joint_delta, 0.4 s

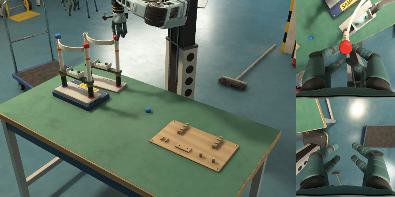R joints 115 84 -107 91 93 -97 80, 429 -500 1050, 0 0 -100, 29 -96 0, 29, tips 18 -23 131, 19 23 131, -19 23 131, -19 -22 131. L joints 100 40 -87 126 -79 93 -9, 346 89 1056, 0 0 -100, -9 -100 0, 24, tips 19 20 131, 19 -20 131, -19 -6 127, -19 8 127. Torso joints 728. Base. Camera 1074 1761 1787, -40 -75 -52, -88 47 0

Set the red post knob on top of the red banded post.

R500499500499500500499501i500500500m500500500r500500500 L489507508502495507361485t500492498i500517495m500502499r500498499 B500500500
